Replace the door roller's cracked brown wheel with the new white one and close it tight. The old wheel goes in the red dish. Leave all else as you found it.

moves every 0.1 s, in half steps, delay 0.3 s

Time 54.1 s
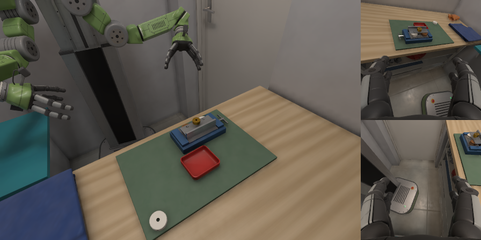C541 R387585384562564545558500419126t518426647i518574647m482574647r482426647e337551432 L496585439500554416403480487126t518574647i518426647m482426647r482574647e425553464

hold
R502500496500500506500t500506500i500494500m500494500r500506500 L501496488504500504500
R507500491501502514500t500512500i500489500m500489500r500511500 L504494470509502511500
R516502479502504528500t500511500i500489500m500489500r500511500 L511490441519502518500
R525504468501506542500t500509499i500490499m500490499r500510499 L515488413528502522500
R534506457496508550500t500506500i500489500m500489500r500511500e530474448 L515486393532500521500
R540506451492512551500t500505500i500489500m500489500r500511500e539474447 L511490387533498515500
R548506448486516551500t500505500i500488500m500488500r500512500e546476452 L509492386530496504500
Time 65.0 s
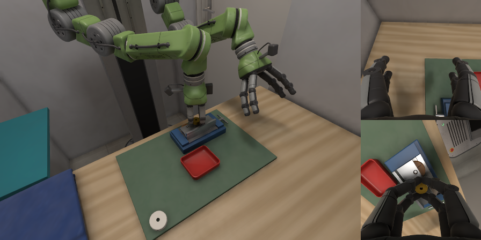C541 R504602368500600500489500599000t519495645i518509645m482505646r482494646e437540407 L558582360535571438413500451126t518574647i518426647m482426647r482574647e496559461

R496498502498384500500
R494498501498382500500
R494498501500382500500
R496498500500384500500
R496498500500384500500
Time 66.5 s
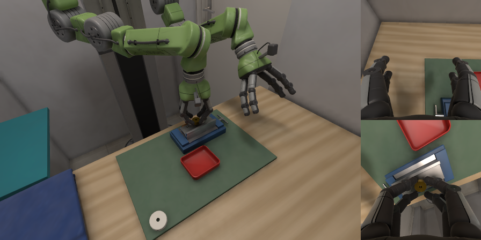C541 R504601368500600500400500503015t518484647i518515647m482515647r482485647e437536407 L558582360535571438413500451126t518574647i518426647m482426647r482574647e496559461

R498498502500628500500
R498498502500626500500e502510498
R498498502500626500500
R498500502500626500500
R498498502500628500500 Le500490500
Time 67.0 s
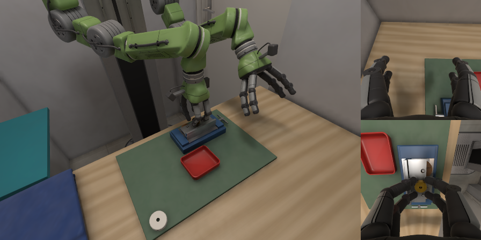C541 R504601368500600500459500591014t518485647i518515647m482516646r482485647e437542407 L558582360535571438413500451126t518574647i518426647m482426647r482574647e496559461

R498498500500626500500
R498498500500626500500
R498500502500626500500
R498498500500628498500
R498500502500626498500
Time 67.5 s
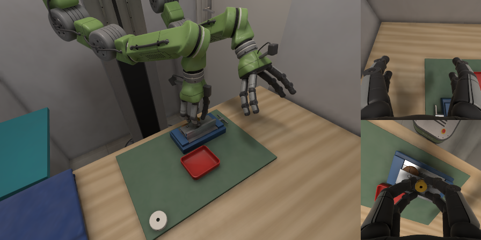C541 R504601368500600500563500577014t518485647i518515647m482516646r482485647e437545407 L558582360535571438413500451126t518574647i518426647m482426647r482574647e496558461

R498500500500626500500
R498498502500626500500
R498500502502628500500t500504500i500497500m500498501r500503500
R498504502500626498500t500506500i500494500m500496500r500505500
R498508500500618500500t500506500m500495500r500505500
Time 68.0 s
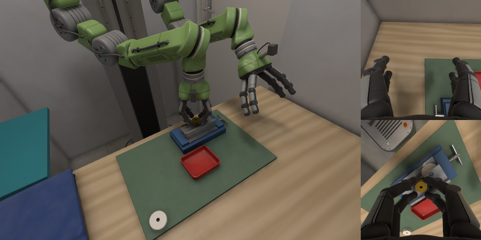C541 R504601368500600500597500477014t518485647i518515647m482515646r482485647e438550406 L558582360535571438413500451126t518574647i518426647m482426647r482574647e496558461

R498508500500574500500t500506500i500494500m500494500r500506500
R498502500500518500500t500500499i500500499m500495500r500506500
R496500500500452500500i500501500m500494500r500506500
R496500502500404500500t500504498i500496498m500497498r500503498
R498500502500380498500t500508497i500489496m500493496r500508495
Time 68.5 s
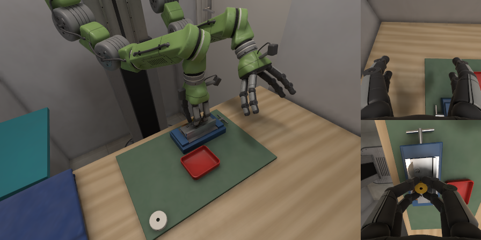C541 R504602368500600500544500410001t518491647i518509647m482510647r482490647e438553406 L558582360535571438413500451126t518574647i518426647m482426647r482574647e496558461

R498498502500376498500t500511496i500484494m500489494r500512493
R498498500500374500500i500485494m500488495r500513494
R498496500498374500500t500508497m500489495
R498496502498374500500
R498496502500374500500
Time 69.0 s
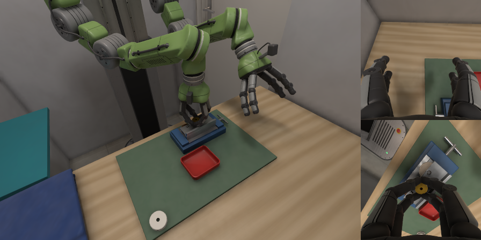C541 R504602368500600500597500476000t519495645i518507646m482506645r482494646e438552406 L558582360535571438413500451126t518574647i518426647m482426647r482574647e496558461

R498496502500374500500
R498496502500374500500
R498496502500374500500
R498496502500376500500
R496496502500376500500
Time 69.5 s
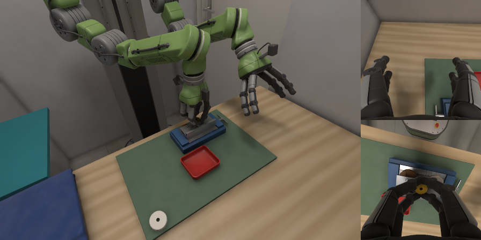C541 R504602368500600500565500576000t519498645i518505646m482506645r482494646e437549406 L558582359535571438413500451126t518574647i518426647m482426647r482574647e496558461

R496496502498374500500
R496496502500374500500
R496496502500374498500
R496496500500376498500
R498496500500376500500
